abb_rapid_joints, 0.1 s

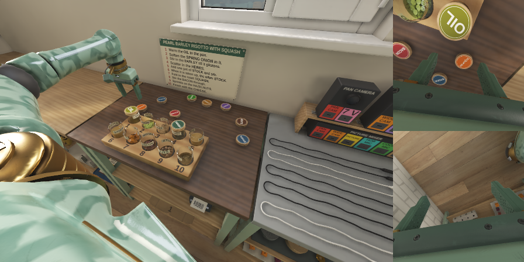R joints 57 115 -128 102 117 -14 -37, 29 -605 729, 0 -1 -100, -1 100 -1, 110. L joints 103 89 -90 77 122 -104 42, 411 651 957, 10 3 -99, -37 93 -1, 72. Torso joints 273. Base. Head 40 45. Camera 155 52 1311, 54 45 -71, 64 -77 0
T_ROB_R: MoveAbsJ [57.4,115.3,-128.1,101.8,117.3,-14.0,-37.0], vmax, fine, tool0;
T_ROB_R: g_MoveTo 110.0;
T_ROB_L: MoveAbsJ [102.7,89.4,-90.1,76.7,121.9,-104.4,41.8], vmax, fine, tool0;
T_ROB_L: g_MoveTo 71.6;
Set_torso [273.3];
Set_base [0.0,0.0,0.0];
Set_head [40.1,45.1];

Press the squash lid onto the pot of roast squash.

T_ROB_L: MoveAbsJ [101.0,87.2,-90.9,72.6,118.7,-98.7,45.7], vmax, fine, tool0;
Set_base [0.0,0.1,0.0];
